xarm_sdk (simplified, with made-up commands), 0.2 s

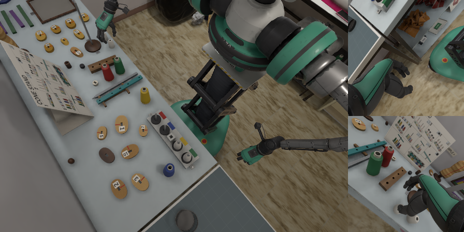R 331 -579 865, -1 2 -100, 99 16 -1, 51, tips 15 14 125, 24 80 125, 7 80 125, -10 40 66, -22 39 60. L 118 364 716, -33 7 -94, -91 24 33, 30, tips 15 -24 124, 24 -69 125, 7 -69 126, -10 -40 66, -22 -39 59. Base. Camera 617 266 1698, -31 -28 -91, -78 62 7
right.set_servo_cartesian([330.9, -579.4, 865.3, -179.6, -1.4, 99.0])
right.set_gripper_position(453)
right.move_thumb(15.2, 13.7, 124.7)
right.move_index(23.7, 79.9, 125.0)
right.move_middle(6.6, 79.8, 125.3)
right.move_ring(-10.0, 40.3, 65.8)
right.move_little(-21.6, 39.1, 59.6)
left.set_servo_cartesian([118.0, 364.1, 716.3, 160.5, -0.7, -104.8])
left.set_gripper_position(269)
left.move_thumb(15.0, -23.9, 124.4)
left.move_index(23.9, -69.3, 125.4)
left.move_middle(6.6, -69.3, 125.5)
left.move_ring(-9.8, -40.5, 66.2)
left.move_little(-21.7, -39.3, 59.2)
base.move(0.0, 0.0, 0.0)

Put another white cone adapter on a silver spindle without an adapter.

right.set_servo_cartesian([323.5, -607.9, 849.0, -179.9, -0.7, 98.5])
right.set_gripper_position(455)
right.move_thumb(15.3, 13.1, 124.7)
right.move_index(23.7, 80.0, 125.0)
right.move_middle(6.6, 80.1, 125.2)
right.move_ring(-10.0, 40.3, 65.7)
right.move_little(-21.3, 39.1, 59.6)
left.set_gripper_position(273)
left.move_thumb(14.8, -24.0, 124.4)
left.move_middle(6.6, -69.4, 125.5)
left.move_ring(-9.8, -40.5, 65.9)
left.move_little(-21.5, -39.3, 59.3)
base.move(0.0, 0.1, 0.0)
